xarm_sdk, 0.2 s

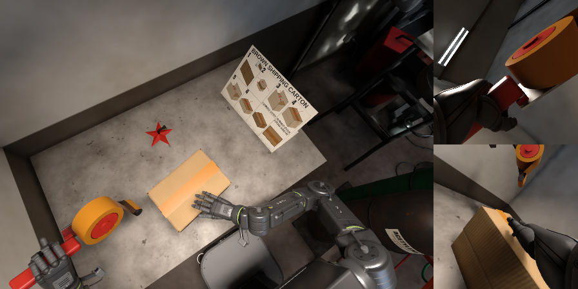R 396 33 944, 23 17 -96, 76 59 29, 13, tips 46 87 63, 22 116 85, 5 109 102, -15 119 84, -34 103 72. L 534 416 1229, 99 16 6, -3 48 -88, 0, tips 12 -21 105, 15 -26 79, 5 -25 71, -4 -26 70, -14 -27 69. Base. Camera 375 111 1821, 25 -25 -94, -53 -85 8
right.set_servo_cartesian([396.4, 32.5, 943.5, 163.1, 0.3, 127.8])
right.set_gripper_position(134)
right.move_thumb(46.3, 87.4, 62.7)
right.move_index(22.5, 116.4, 84.9)
right.move_middle(4.9, 108.9, 102.3)
right.move_ring(-14.8, 118.6, 84.0)
right.move_little(-33.7, 102.8, 72.0)
left.set_servo_cartesian([534.3, 416.1, 1228.6, -86.3, 28.6, -78.9])
left.set_gripper_position(0)
left.move_thumb(12.3, -21.4, 105.4)
left.move_index(14.7, -25.7, 79.2)
left.move_middle(4.7, -24.6, 70.5)
left.move_ring(-4.3, -25.9, 69.6)
left.move_little(-14.5, -26.6, 69.0)
base.move(0.0, 0.0, 0.0)

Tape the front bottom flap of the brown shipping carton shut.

right.set_servo_cartesian([396.1, 31.9, 965.7, 163.9, 0.2, 127.8])
right.set_gripper_position(164)
right.move_thumb(45.6, 87.6, 62.8)
right.move_index(22.5, 119.4, 82.9)
right.move_middle(3.9, 115.9, 97.3)
right.move_ring(-14.8, 119.6, 83.5)
right.move_little(-33.0, 103.1, 71.8)
left.set_servo_cartesian([543.4, 438.4, 1202.9, -92.9, 21.3, -73.1])
left.move_thumb(13.6, -30.8, 104.4)
left.move_index(14.7, -25.0, 78.7)
left.move_middle(4.6, -22.4, 65.4)
left.move_ring(-3.6, -26.5, 66.7)
left.move_little(-12.8, -22.3, 62.4)
base.move(0.0, -0.1, 0.0)
